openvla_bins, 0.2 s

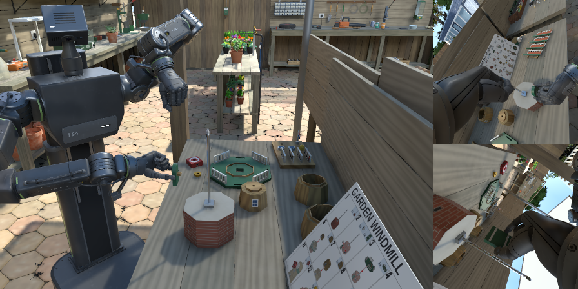R -127 84 949, 96 27 3, 8 -39 92, 20, tips 13 17 105, 13 61 105, 6 38 53, -9 36 48, -18 35 43. L -127 -96 929, 1 91 42, -66 -31 69, 0, tips 29 -54 86, 17 -35 54, 4 -34 54, -8 -31 49, -18 -32 46. Base. Camera 676, -1 -91 -42

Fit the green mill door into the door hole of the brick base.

116 136 145 128 128 128 16 128 128 128 128 128 128 128 128 128 128 128 128 128 128 128 127 145 146 128 134 131 0 128 128 128 128 128 128 128 128 128 128 128 128 128 128 128 128 128 128
